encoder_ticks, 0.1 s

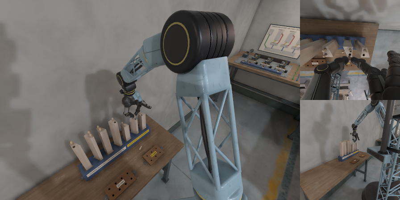R joints -11 26 13 105 -13 50 86, 659 214 274, 4 -6 -100, 58 -81 7, 5, tips 0 -16 176, 30 112 167, 0 12 178, -30 111 168. Torso joints 466. Base. Camera 25 193 908, 76 -10 -64, -13 -99 0
1920,2346,2196,3241,1900,2614,3024,5,0,-16,176,30,112,167,0,12,178,-30,111,168,466,0,0,2048

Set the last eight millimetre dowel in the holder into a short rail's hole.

1926,2346,2197,3248,1903,2599,3019,0,0,-15,175,30,111,167,0,7,176,-30,116,164,466,0,0,2048
